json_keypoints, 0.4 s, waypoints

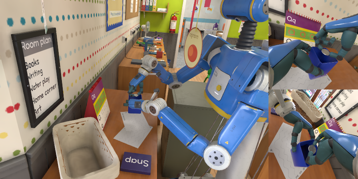R 531 -125 166, 0 0 -100, 80 59 0, 17, tips 17 22 107, 18 64 108, 7 44 65. L 531 -100 132, 0 -87 -50, -100 0 0, 75, tips 15 0 125, 21 -91 127, 4 -90 126. Base. Camera 565 832 642, -2 -91 -41, -100 0 6
{"right": {"points": [530.6, -125.5, 286.3, 516.3, -136.1, 166.2, 545.8, -114.2, 166.3], "thumb": [17.1, 21.9, 107.1], "index": [18.1, 63.8, 107.8], "middle": [6.7, 43.5, 65.0]}, "left": {"points": [531.0, 4.3, 191.8, 483.1, -99.8, 132.3, 578.5, -99.8, 131.9], "thumb": [15.1, -0.4, 124.9], "index": [21.3, -91.4, 126.7], "middle": [3.7, -90.2, 126.3]}, "base": [0.0, 0.0, 0.000]}

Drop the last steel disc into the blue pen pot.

{"right": {"points": [530.5, -125.4, 287.0, 513.7, -137.8, 166.9, 548.3, -112.3, 167.2], "thumb": [15.7, 16.9, 107.1], "index": [17.9, 68.9, 107.9], "middle": [6.7, 43.5, 64.9]}, "left": {"points": [530.4, 3.1, 192.7, 489.9, -100.8, 132.4, 571.5, -100.3, 131.9], "thumb": [15.7, -17.9, 125.8], "index": [21.6, -86.6, 127.3], "middle": [4.7, -77.6, 125.1]}, "base": [0.2, -0.2, 0.001]}
